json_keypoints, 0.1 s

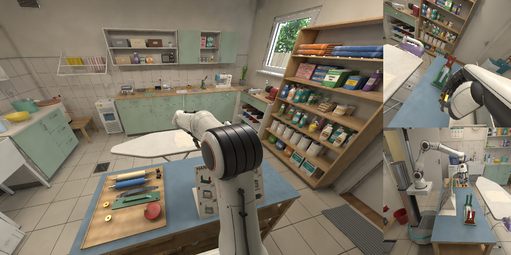R 662 -69 258, 19 0 -98, -6 -100 -1, 19, tips 21 46 176, 33 87 178, 9 87 178, -15 60 80, -31 59 72. Base. Camera 30 138 816, 83 -18 -53, -21 -98 0
{"arm": {"points": [638.5, -68.9, 375.3, 663.0, -49.2, 257.8, 660.6, -88.2, 257.3], "thumb": [21.5, 46.2, 175.9], "index": [33.4, 86.9, 177.5], "middle": [9.1, 86.5, 177.5], "ring": [-14.6, 60.5, 79.6], "little": [-31.1, 59.4, 72.3]}, "base": [0.0, 0.0, 0.000]}

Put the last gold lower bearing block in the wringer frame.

{"arm": {"points": [650.3, -130.6, 371.9, 676.2, -119.8, 254.6, 674.4, -144.3, 254.5], "thumb": [22.4, 59.2, 172.3], "index": [32.5, 81.0, 175.8], "middle": [8.7, 79.7, 174.9], "ring": [-14.8, 60.9, 79.2], "little": [-30.5, 59.3, 72.3]}, "base": [0.1, 0.1, 0.000]}
